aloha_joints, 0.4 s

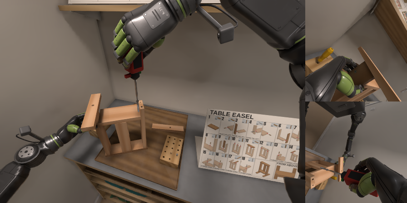R joints 120 41 -77 97 128 -68 -73, 434 -43 527, 62 31 -72, -53 84 -9, 36, tips 16 21 124, 22 73 126, 4 71 125, -13 69 121, -27 68 109. L joints 21 47 -27 100 128 -28 15, 515 138 253, 0 -100 0, -100 0 -1, 53, tips 15 -14 124, 21 -82 125, 4 -82 125, -13 -82 122, -27 -77 109. Torso joints 457. Base. Head -13 38. Camera 108 -19 639, 77 -17 -61, -22 -98 0
[0.372, 0.820, -0.467, 1.745, 2.229, -0.488, 0.260, 0.55, 0.015, -0.014, 0.124, 0.021, -0.082, 0.125, 0.004, -0.082, 0.125, -0.013, -0.082, 0.122, -0.027, -0.077, 0.109, 2.091, 0.713, -1.340, 1.695, 2.242, -1.178, -1.266, 0.37, 0.016, 0.021, 0.124, 0.022, 0.073, 0.126, 0.004, 0.071, 0.125, -0.013, 0.069, 0.121, -0.027, 0.068, 0.109, 0.457, 0.000, 0.000, 0.000, -0.222, 0.659]

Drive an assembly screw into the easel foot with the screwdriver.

[0.371, 0.821, -0.467, 1.745, 2.229, -0.488, 0.261, 0.40, 0.020, -0.066, 0.103, 0.020, -0.052, 0.118, 0.005, -0.064, 0.121, -0.012, -0.074, 0.121, -0.027, -0.077, 0.109, 2.191, 0.405, -1.436, 1.421, 2.128, -1.105, -1.104, 0.22, 0.017, 0.062, 0.107, 0.021, 0.050, 0.120, 0.005, 0.060, 0.122, -0.012, 0.063, 0.119, -0.027, 0.067, 0.109, 0.457, 0.000, 0.000, 0.000, -0.222, 0.659]
